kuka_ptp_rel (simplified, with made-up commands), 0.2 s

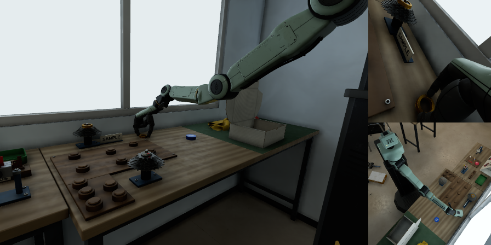R joints -23 47 40 26 -58 -46, 732 380 12, 1 2 -100, 49 87 2, 22, tips 19 26 149, 20 83 150, 8 52 79, -13 49 71. Torso joints 642. Base. Camera -327 555 331, 91 -35 -23, -34 -94 6

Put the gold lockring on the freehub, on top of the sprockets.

PTP_REL {A1 -0.04, A2 -0.66, A3 2.52, A4 -0.52, A5 -1.63, A6 0.99}
GRIP(7.0)
SET_middle({middle_x 0.0, middle_y 1.1, middle_z -1.5})
SET_ring({ring_x 0.0, ring_y 0.3, ring_z -1.9})
